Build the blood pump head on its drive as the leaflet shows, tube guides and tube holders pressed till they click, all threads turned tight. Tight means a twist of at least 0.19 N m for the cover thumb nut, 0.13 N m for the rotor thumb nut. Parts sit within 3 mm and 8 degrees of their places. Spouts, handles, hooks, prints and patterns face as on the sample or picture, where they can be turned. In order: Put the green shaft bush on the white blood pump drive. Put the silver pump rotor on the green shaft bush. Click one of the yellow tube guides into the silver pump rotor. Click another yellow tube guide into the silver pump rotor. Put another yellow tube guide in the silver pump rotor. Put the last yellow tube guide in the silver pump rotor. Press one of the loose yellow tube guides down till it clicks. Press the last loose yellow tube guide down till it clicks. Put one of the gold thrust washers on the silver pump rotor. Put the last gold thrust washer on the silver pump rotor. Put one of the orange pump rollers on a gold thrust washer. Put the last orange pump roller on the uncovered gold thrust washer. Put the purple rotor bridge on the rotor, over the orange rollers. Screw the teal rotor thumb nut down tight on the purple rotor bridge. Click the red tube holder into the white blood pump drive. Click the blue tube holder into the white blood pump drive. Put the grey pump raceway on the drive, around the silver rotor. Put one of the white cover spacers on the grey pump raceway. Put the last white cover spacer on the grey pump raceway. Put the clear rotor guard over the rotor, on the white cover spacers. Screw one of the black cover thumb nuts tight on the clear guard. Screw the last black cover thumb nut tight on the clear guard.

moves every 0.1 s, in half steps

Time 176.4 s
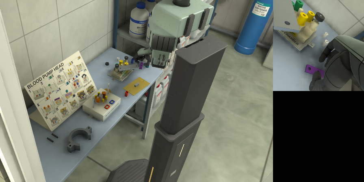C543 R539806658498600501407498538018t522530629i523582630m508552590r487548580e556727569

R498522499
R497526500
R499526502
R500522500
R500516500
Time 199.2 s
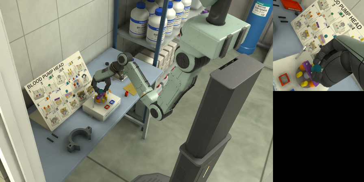C543 R473774545498600501400498499020t519537648i531576649m508576649r487551567e556750490

R500500500
hold
R500506500500500497500
R500512500501500493500
R500512500
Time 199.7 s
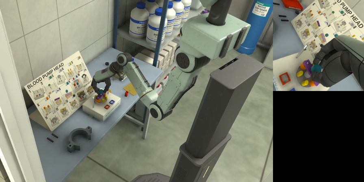C543 R473776545501600501400501499020t520537648i531576649m508576649r487552567e556750490

R500510500
R500510500
R500508500
R500506500
hold
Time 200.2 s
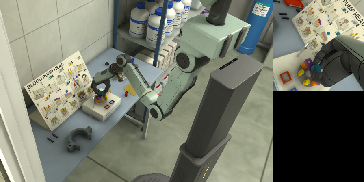C543 R473778545501600501400501499020t520537648i531576650m507576650r487552567e556750489

hold
R494502501499500504500t501510497i499494499
R487504497497500510500t501505499i499497499m500498499
R483502486498500512500t500501500i500501500m500501500
R476502475499500510500t500502500i501503501m500503501
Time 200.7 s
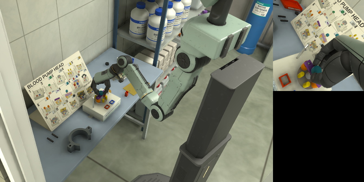C543 R472778544496600500400496499023t519532649i530573649m507574649r487552567e557750488

R467502478501500508500t501504499i501504501m500503501
R459500490501500506500t500505498i500503500m500503500
R461500506i500503500m500503500
R468498523500500503500t497502499i500503500m500503500
R482498534
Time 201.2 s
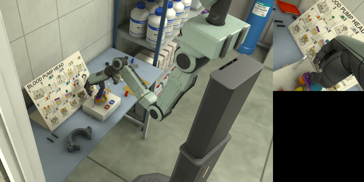C543 R463779542492600500400492499025t523534648i531578650m507579649r487552567e555750489

R498500537t495497500
R517502533t494495501
R532502524t495492501
R539502509t497489502
R539502491t500489502
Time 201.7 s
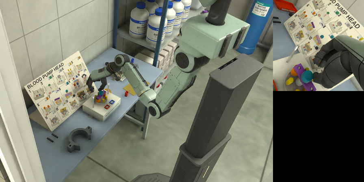C543 R466778550491600500400491500025t515536647i531580650m507580650r487552567e555749492

R530502476t503490502
R518502466t505494501
R498500465t506498501
R482500472t504501500
R470500483t503503500
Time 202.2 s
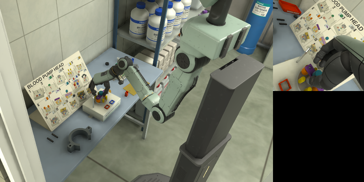C543 R469779542491600500400491499037t520524649i531580650m507580650r487552567e559751486

R464500493t502506499
R465500510t500508499
R471498525t498509499
R486498535t495507499
R504500539t493503499
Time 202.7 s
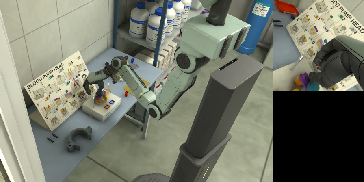C543 R461778545491600500400491500026t525535648i531580650m507580650r487552567e553749491

R523502532t493499500
R535502521t494496501
R540502505t497492502
R539502488t500490502
R529502475t503490502
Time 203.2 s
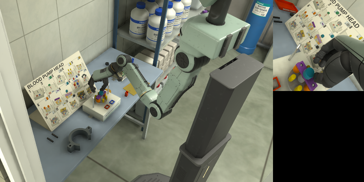C543 R469778549491600500400491500025t512536647i531580650m507580650r487552567e556750490

R517504464t507492502
R497504463t509496501
R477502471t508500500
R466500485t505504499
R464500496t503506499
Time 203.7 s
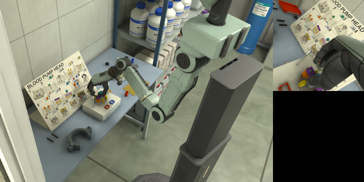C543 R467779541491600500400491499036t523525649i531580650m507580650r487552567e558750487

R477500502t500508499
Rt498507499
Rt497505499
Rt496503500
hold
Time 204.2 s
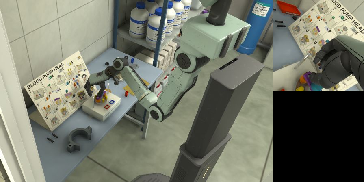C543 R464779541491600500400491500027t523534648i531580650m507580650r487552567e556750488

Rt496501500
R494500508t496500500
R486500520t496499500
R487500531t495498500
R499502536t495497500
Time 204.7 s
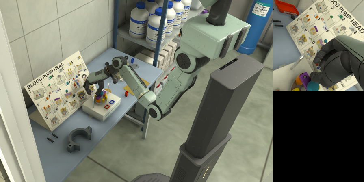C543 R462778545491600500400491500025t522537648i531580650m507580650r487552567e554749490

R517502533t495495500
R532502521t496493501
R539502506t498491501
R539502491t501491502
R530502476t504492502
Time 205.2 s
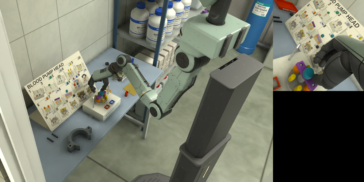C543 R469779549491600500400491500029t514532648i531580650m507580650r487552567e556750490

R515500466t506495501
R498500465t506499500
R480500471t504502500
R470502483t503504500
R464500496t502506500
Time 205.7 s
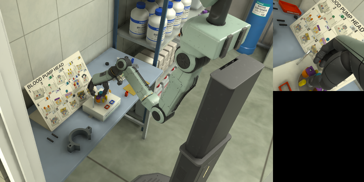C543 R467779541491600500400491500037t522524649i531580650m507580650r487552567e558750486

R465500510t500508499
R472500524t497508499
R487500534t495506499
R505500538t494503499
R521500534t494499499
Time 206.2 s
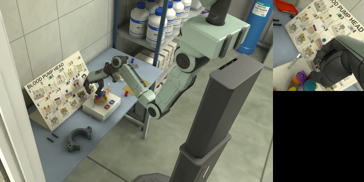C543 R462779547491600500400491500023t523538648i531580650m507580650r487552567e553749492

R535500521t494496500
R539502504t496492501
R539502488t499490502
R529502475t502489503
R514504465t506491503
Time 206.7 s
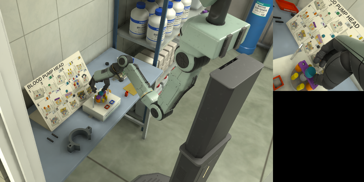C543 R470778548491600500400491500027t512535647i531580650m507580650r487552567e557750489

R498504462t509495502
R479502469t509500501
R476500475t506504500
R489500478t503506499
R512502489t500505499r500499501
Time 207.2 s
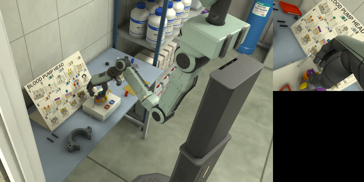C543 R467779539491600500400491499033t522528649i531580650m507580650r487552567e559751485

R530500504t498503499i500501500m500501500r500498506
R532500521503500497500
R519502534505500491500t498500500i500501500r500499507
R506502531503500490500r500499506
Rm501500500r500499505
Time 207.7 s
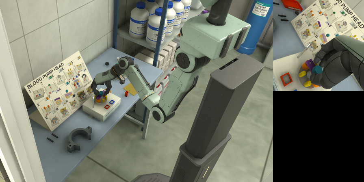C543 R473779545496600502400496499031t520531649i531581650m508581650r487549576e558750487

R500500503r500499503
hold
Rr500500501
hold
Rt500502500i500499500m500499500
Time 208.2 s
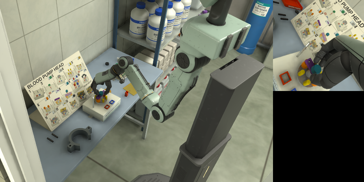C543 R473779545496600502400496499032t520530649i531581650m508581650r487548579e558750487

Rt500506500i500495500m500495500
Rt500509500i500492500m500492500
R501500498t499511500i500490500m500490500
Rt500504498i499499499m500498499
Rt501515494i498495497m499493496r500500497
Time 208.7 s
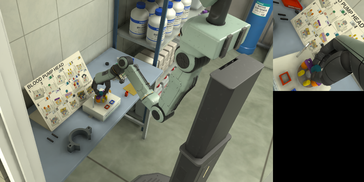C543 R473779545496600503400496499021t520536650i531575650m509576651r487548580e558750487

Rt503527489i498490495m499488493r500500496
Rt503532487i498486495m499485493
R500498500500506500500t503527490i498488496m499487494r500500497
R500498500500530500500t502521493i498491498m499489496r500500497
R500498500499556502500r500500497
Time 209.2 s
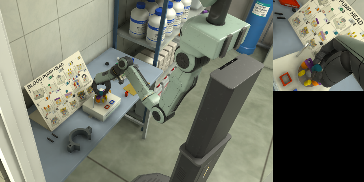C543 R473779545497600502400497504018t520538648i531574649m508576649r487549575e560751485

R500498500499566502500r500501497
R500498500499566502500m500488495r500501497
R500498503499564502500t504525491i498489496m500486494r500501497
R500498503499562502500r500501497
R502498501500562503500t506528490i498487495m500484493
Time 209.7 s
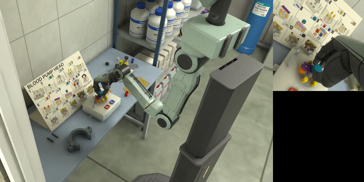C543 R473779545497600502424496565018t515539647i531574649m508577650r487550569e564752477

R503498503499562502500t509531488i497487495m499482492r500501498
R503498505499564502500t511531488r500502499
R505500507499564502500t512530488i497488496m498480491
R505500504497560500500t514531488
R504502501498544499500t515531488m500484493
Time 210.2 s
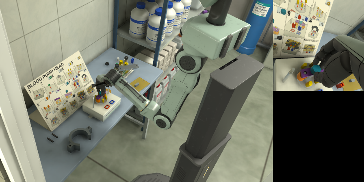C543 R473778545495600503473496596014t513540647i531573649m507573648r487552568e560751478

R502504501498522499500t515530488i497486495m500487494
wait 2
Rt512523492i497489496m500492496
R498504499t504508498i499496499m500497499
Rt500499500i499500500m500501500
R498502499i500501500
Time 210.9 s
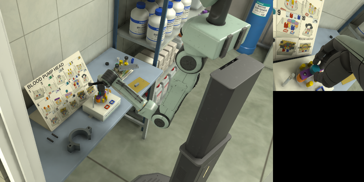C543 R473778545496600504483496598016t512539647i532575649m507573648r487552568e558751478

Rt501499500m500501500
R500500500m500501500
Rt501497500i500502500m500503500
Rt503492500i500507500m500508500r500498503
Rt505491501i499509500m501509501r500497507
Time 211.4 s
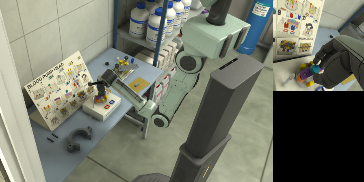C543 R473778545496600503483496598024t513535647i532578649m507577648r487552568e558751479

Rt505494501i499506500m501505501r500497508
Ri499501500r500499507
R500502500t502500501m500500501r500499505
R500506500500494500500
R500504500501472498500r500500502
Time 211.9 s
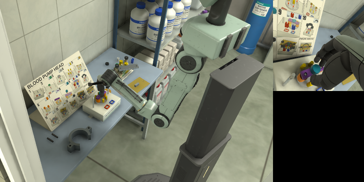C543 R473779545496600503481496598035t519529649i531583649m508583650r487548579e558751478

R500500500501448498500
R501500498501438498500
R503500500503436500500
R500500500503438500500
R500500500501440498500
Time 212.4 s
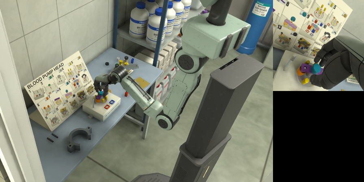C543 R473779545497600503431496573035t519529649i531583649m508583650r487549580e565752477

R499498502503452500500
R499500502502476501500
hold
hold
Rt501502500i500501501m500498500
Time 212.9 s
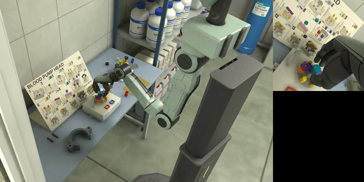C543 R473779545496600503417495555035t519529649i531583649m508583650r487549580e564752478

Rt501505500i500497501m500495500
Rt500508500i500493500m500492500
Rt500510500i500490500m500490500
Rt500510500i500489500m500494500
Rt500504498i500498499m500496498
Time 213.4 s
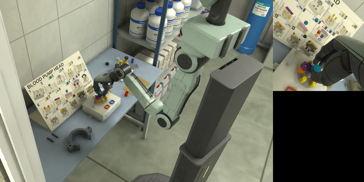C543 R473779545496600503417495556021t519536650i531576651m508576651r487549580e564752478

R501500498t502519493i498493497m499490495r500500497
Rt504532487i497487494m499484492r500500496
Rt503526491i498489496m499486494
R500498500500506500500t504528489i498487495m499484493r500500497
R500498500500516500500t504532487i498485495m499483492r500500497
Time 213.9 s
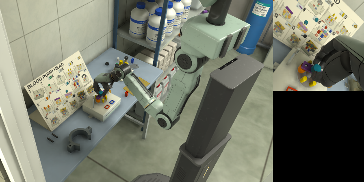C543 R473779545496600503418495557018t519538648i530575649m508575650r487549575e565752478

R500498500499534502500t505535485i498484494m499481491r500500497
R500498500497550500500r500501497
R502498501499558502500t508534485i497484494r500501497
R500498503499560502500r500501497
R503498503499558502500
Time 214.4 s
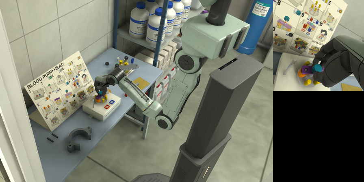C543 R473779545496600503451496587016t513540647i532573649m507576650r487550570e563752477

R503496503499554502500t513534486m500480490r500501498
R505496504500536500500t516534486m500479490r500501498
hold
Rt519534486r500501499
hold
Rt516528490i497488496m498484493
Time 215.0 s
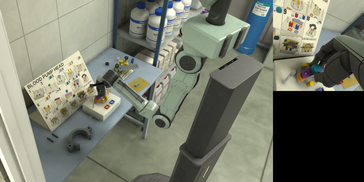C543 R473779545496600503475496597016t511540647i532573649m509575650r487552567e560751478

Rt506511498i499495499m499494498
Rt499500500i499500500m500501500r500499500
R503494500498502499500i500501500
Rt500500499
Rt501499499i500500499m500501499
R500498500t501498500i500502500m500503500
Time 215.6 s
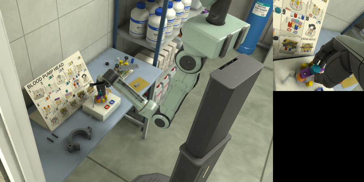C543 R473779545497600503476496597020t510538647i533576649m509577650r487551567e559751478

R500498500t503492501i499506500m500506500r500499503
Rt505492501i499509500r500499506
Rt506494501i499506500m499503500r500500508
Rt505498501i499502501r500499507
Rt504499501i499499501r500499506
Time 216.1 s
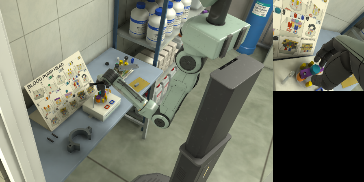C543 R473778545497600503476496597035t517529648i531584650m508583650r487550576e559751478

R500496500
R500490500
R500482500
R500478500
R500484500
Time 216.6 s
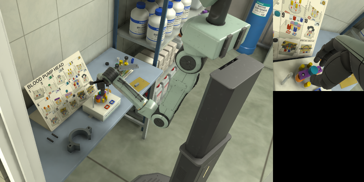C543 R473775545497600503476496597035t519529649i531583650m508583650r487549579e558751479

Rr500500501
hold
hold
Rt500499500i500501500
Rt500492501i499511502m499492496
Rt500477502i496525502m498478476
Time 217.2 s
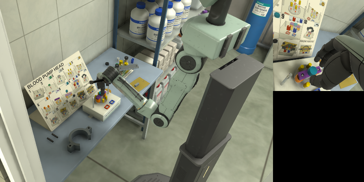C543 R473774545497600503476496597041t519524650i530590652m507577647r487549580e557751479

Rt501469501i492534499m499470453
Rt501470498i492528497m501480453
Rt500479496i493517496m501493471
Rt500489497m501500486
hold
